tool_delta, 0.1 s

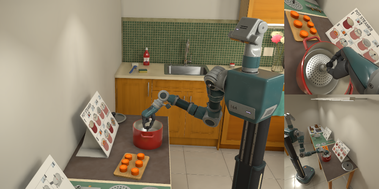R 49 801 1597, -4 100 1, -93 -3 -37, 7, tips 16 33 123, 16 64 125, 7 45 62, -10 43 56, -22 42 51. Base. Camera 912, 1 34 94, 100 -2 0

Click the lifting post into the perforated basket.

R499500497500500500493t504537481i507461479m500500500r500499500l500500500 B500500500
